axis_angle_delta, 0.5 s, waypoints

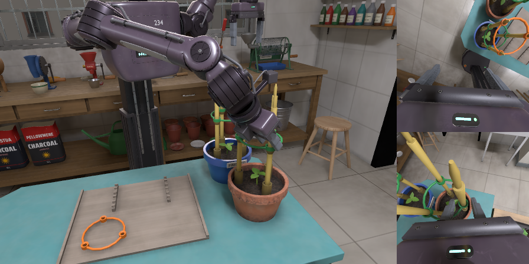R 679 47 1038, 0 64 -77, 100 0 0, 39. L 354 269 1239, 0 0 -100, 0 -100 0, 110. Base. Camera 1044 -395 1324, -76 49 -42, 56 83 -4

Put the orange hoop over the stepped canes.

right position: -4.2 -8.0 -0.5; rotation: -0.09 0.01 -1.00 3.7
left position: 0.0 -0.1 0.0; rotation: 0.73 -0.68 0.02 0.1
base: 0.0 0.0 0.0
